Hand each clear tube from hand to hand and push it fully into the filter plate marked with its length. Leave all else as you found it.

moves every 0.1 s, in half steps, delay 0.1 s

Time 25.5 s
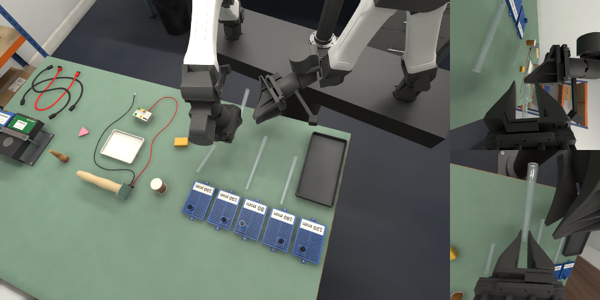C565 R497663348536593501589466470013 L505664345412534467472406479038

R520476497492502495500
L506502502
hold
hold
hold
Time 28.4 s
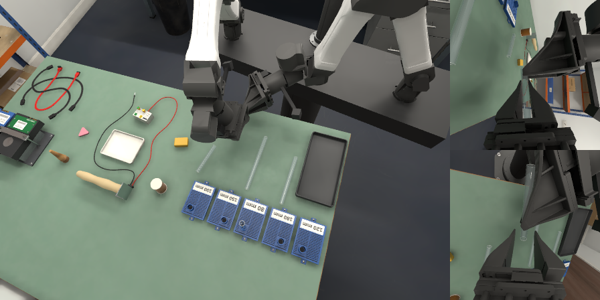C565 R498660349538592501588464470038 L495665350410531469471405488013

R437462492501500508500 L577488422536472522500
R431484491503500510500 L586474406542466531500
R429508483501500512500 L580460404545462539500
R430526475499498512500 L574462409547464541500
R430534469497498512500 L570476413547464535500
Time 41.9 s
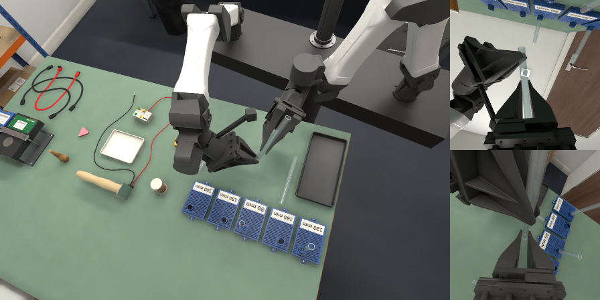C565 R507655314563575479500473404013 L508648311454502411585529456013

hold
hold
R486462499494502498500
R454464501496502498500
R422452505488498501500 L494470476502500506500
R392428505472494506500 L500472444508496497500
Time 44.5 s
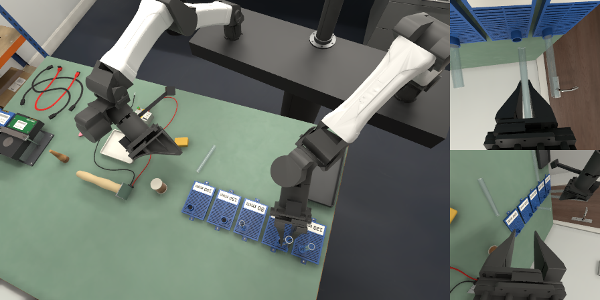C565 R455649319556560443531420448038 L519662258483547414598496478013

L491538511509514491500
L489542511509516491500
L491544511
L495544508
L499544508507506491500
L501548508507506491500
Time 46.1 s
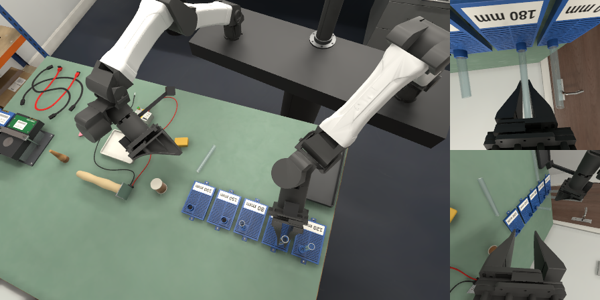C565 R455649319556560443532420448038 L517667260478546414596498474013

L556620556524506470500
L569656569537506457500
L586690584546508447500
L603722599556508438500
L618750612563508429500
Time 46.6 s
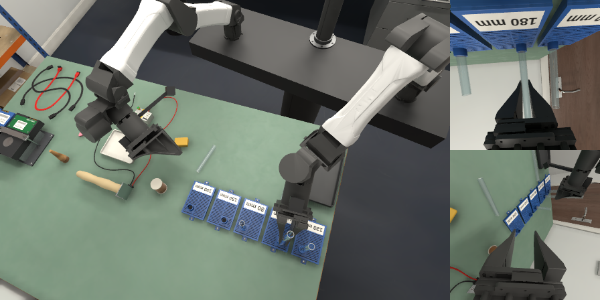C565 R455649319556560443532420448038 L518667260475542413596501473013

L620754616565508429500
L616742612563508431500
L601714599556508440500
L582684583547506449500
L565652566539506457500
L550620551530504466500
L537588536522502474500
L524556522515502483500
L511520509505500492500
L500484498498500500500
L491446489491498509500
L485422481485498515500
L491450487489498509500
L500482494496500502500
L502492498498500500500
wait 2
L500492498498500500525
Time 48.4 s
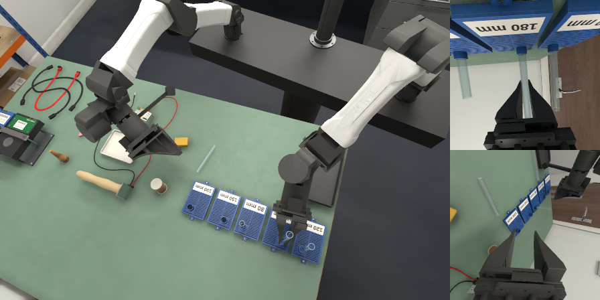C565 R455649319556559443532420448038 L518668260476541412597501474013

hold
hold
hold
L507480516
L519458545498498502500
L518442581504500502495
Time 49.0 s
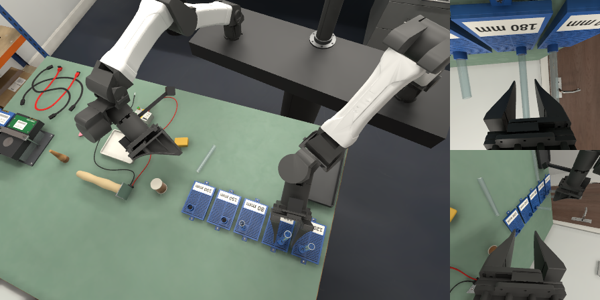C565 R455649319556559443532420448038 L518668260476541412597501474038

L496426613508506501500
L455426627516514503500
R495512492 L421452632526522500500
L413496632535524492500
L411524628541526485500
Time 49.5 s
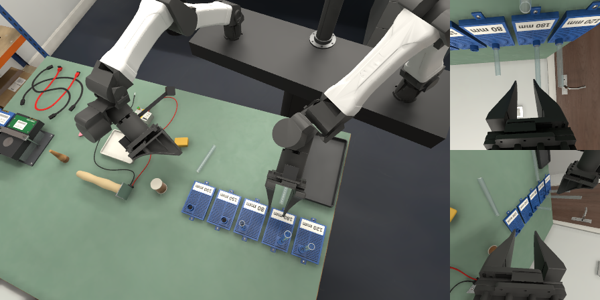C565 R455649319556559443532420448038 L513660279469546417594503466033

L409534629543526485500
L411554634547526481500
L422576644548528475500
L428584649550528472500
L434586651550528472500
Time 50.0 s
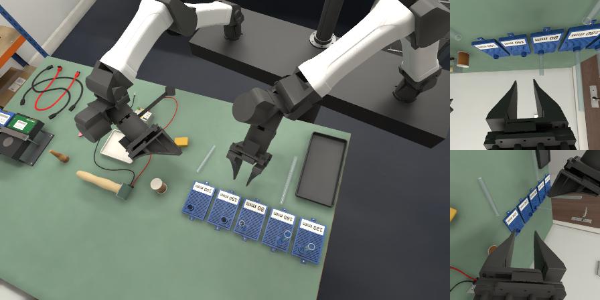C565 R455649319556559443532420448038 L493659299458561433587507452033

L434582649548528475500
L436582645546526477500
L438586643546526477500
L449584632543524477500
L466578613537520479500
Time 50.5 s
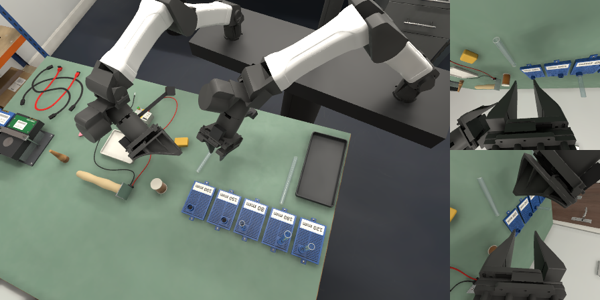C565 R455649319556559443532420449038 L476668321454577455579512439033

L488564587531514480500
L506550558
hold
hold
hold
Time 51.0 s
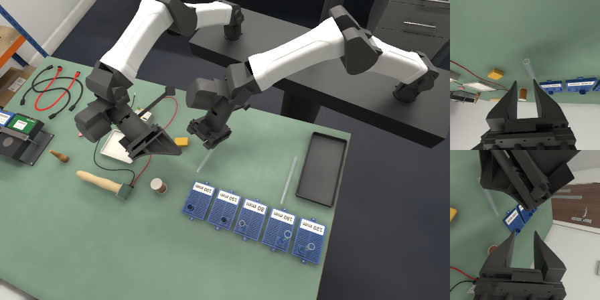C565 R455649319556559443532420449038 L472674333456584469574515435033

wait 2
L507540510504502494500
L509554507504504494500
L510570501503504492500
L514586493
L514594493
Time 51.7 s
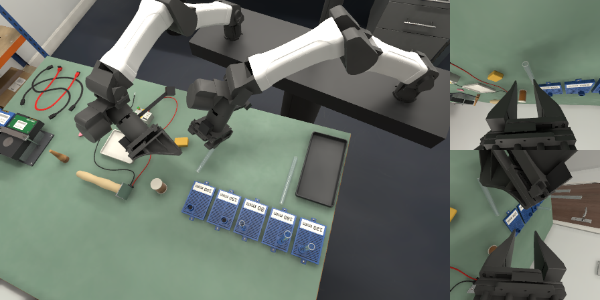C565 R455649319556559443532420449038 L473674333457585469575514435033

L514594495
L508582495
L504566494
hold
hold
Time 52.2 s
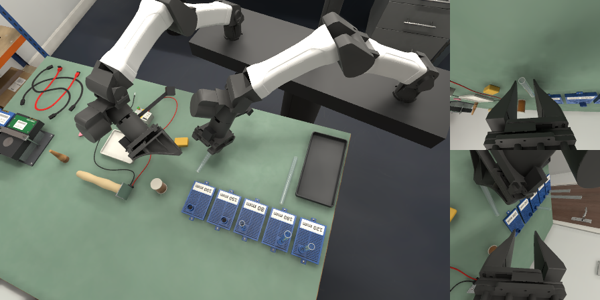C565 R455649319556559443532420449038 L474683333459586470575513435033

L506548496502502496467
hold
hold
hold
hold
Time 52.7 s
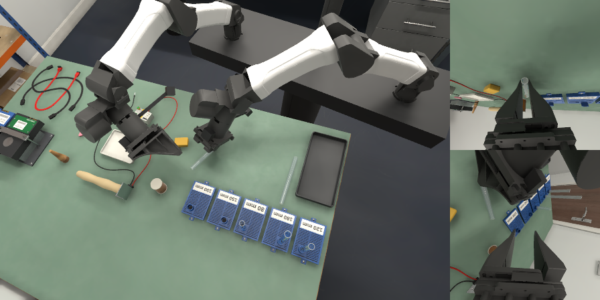C565 R455649319556559443532420449038 L474683332458585470574513434013

hold
R507498491488494503500 L504500494502502500500
R517486489482492507500 L499452486500506506500
R523482488477490514500 L500412472499514518500
R526476492473492520500 L505380454500524530500
R527462484468490526500 L509366433499532544500
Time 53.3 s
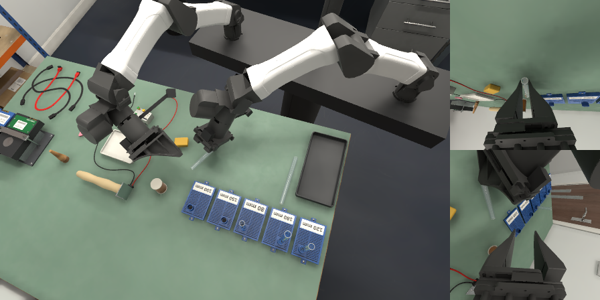C565 R456651319557559443532420450038 L474683332457586471573514433012

R522452476462492531500 L500364416498540556500
R516454471460492531500 L494378408494544565500
R514466473462492529500 L494404412494548565500
R512478475464492527500 L499424426494552561500
R514482477466492526500 L502436436496554558500
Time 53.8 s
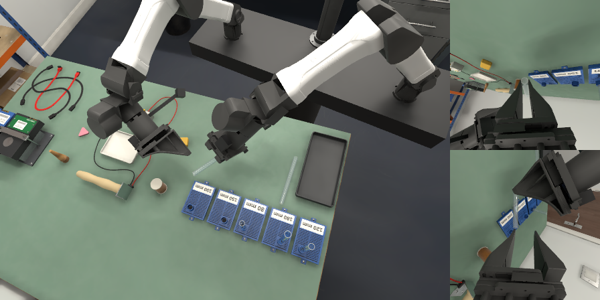C565 R461649318554556438541417462038 L481669318438576480559528424012

R516480477466492526500 L500450442498554556500
R518474477466492526500 L496458446498552554500
R518468475464492527500 L479452451496552556500
R518466477462492527500 L459452461496552556500
R518466477462492527500 L438458474498552554500
